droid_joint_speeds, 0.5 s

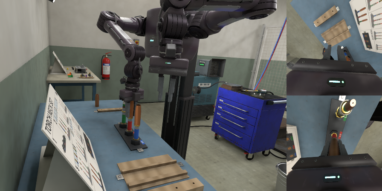R joints 90 -12 -120 85 -61 2 95, 362 106 115, 0 0 -100, -100 -4 0, 27. L joints 120 70 -123 101 -83 9 -23, 449 401 286, 0 0 -100, 63 -78 0, 20. Torso joints 828. Base. Camera 867 796 434, -62 -74 -25, -78 62 8

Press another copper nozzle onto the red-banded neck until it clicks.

[0.00, 0.00, 0.00, 0.00, 0.00, 0.00, 0.00, 0.64, 0.00, 0.00, 0.00, 0.00, 0.00, 0.00, 0.00, 0.82, 0.000, 0.000, 0.000, 0.000]
